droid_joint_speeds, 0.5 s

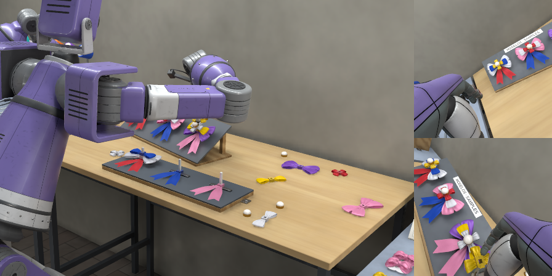R joints 116 40 -79 104 64 -70 42, 579 -75 159, 1 0 -100, 92 40 0, 14, tips 15 26 125, 15 65 125, 7 44 72, -10 40 64. L joints 27 72 43 129 80 -99 26, 388 381 249, 0 0 -100, -100 0 0, 96, tips 15 12 123, 21 -106 124, 4 -106 125, -13 -107 122. Torso joints 368. Base. Camera -835 -1191 690, 75 58 -32, 62 -79 3

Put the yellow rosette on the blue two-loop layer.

[-0.06, -0.20, -0.10, 0.50, -0.13, -0.02, 0.21, 0.88, 0.000, 0.000, 0.000, 0.000, 0.000, 0.000, 0.000, 0.000, 0.000, 0.000, 0.000, 0.000, 0.00, 0.00, 0.00, 0.00, 0.00, 0.00, 0.00, 0.00, 0.000, 0.000, 0.000, 0.000, 0.000, 0.000, 0.000, 0.000, 0.000, 0.000, 0.000, 0.000, -0.001, 0.000, 0.000, 0.000]
